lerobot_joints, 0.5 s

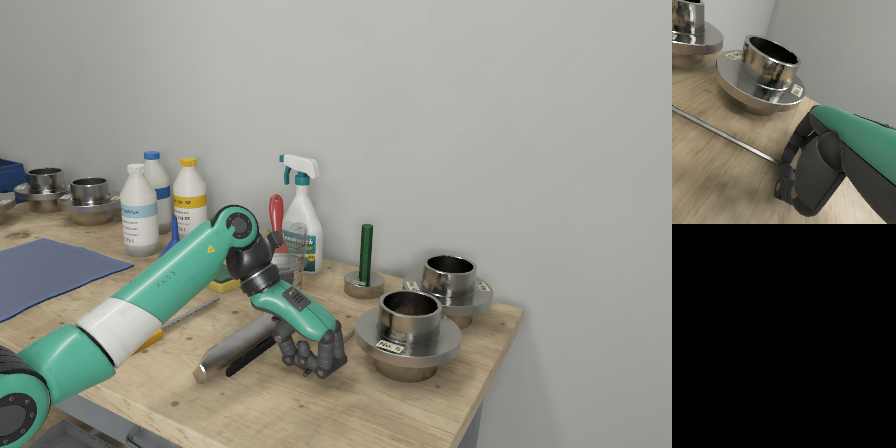R joints 9 13 101 -36 -99 73, 603 -202 -1, 11 0 -99, -1 -100 0, 0, tips 24 45 133, 28 67 135, 9 54 87. Camera -59 -602 511, 83 46 -31, 50 -87 4
{"j1.pos": 9.1, "j2.pos": 12.8, "j3.pos": 100.9, "j4.pos": -36.2, "j5.pos": -99.1, "j6.pos": 72.7, "grip.pos": 0, "thumb_x.pos": 24.2, "thumb_y.pos": 44.9, "thumb_z.pos": 132.9, "index_x.pos": 27.7, "index_y.pos": 66.6, "index_z.pos": 135.5, "middle_x.pos": 8.6, "middle_y.pos": 54.1, "middle_z.pos": 86.5}

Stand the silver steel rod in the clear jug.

{"j1.pos": 9.0, "j2.pos": 14.2, "j3.pos": 100.5, "j4.pos": -36.6, "j5.pos": -101.5, "j6.pos": 71.0, "grip.pos": 0, "thumb_x.pos": 25.1, "thumb_y.pos": 52.0, "thumb_z.pos": 129.9, "index_x.pos": 28.5, "index_y.pos": 59.5, "index_z.pos": 131.5, "middle_x.pos": 8.6, "middle_y.pos": 55.1, "middle_z.pos": 81.2}
